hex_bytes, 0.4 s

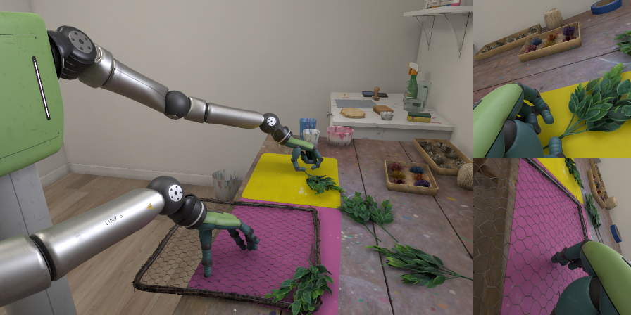R -31 474 584, 23 96 -17, 71 -5 70, 96, tips 15 -12 123, 20 101 126, 4 106 125, -13 107 122, -28 104 102. L 245 479 1041, 18 94 -28, -98 17 -5, 10, tips 18 -28 107, 19 -62 108, 7 -44 67, -10 -42 59, -22 -40 53. Camera 1293, -1 37 93, 100 2 0

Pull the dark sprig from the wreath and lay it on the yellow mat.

8008008008008008001A680D7F57F48018217F5800800800800800800800800800ABB81D6537CC806844E2B8057DA7F97FC80C8008007FE84C8027FE83D7FA80182E
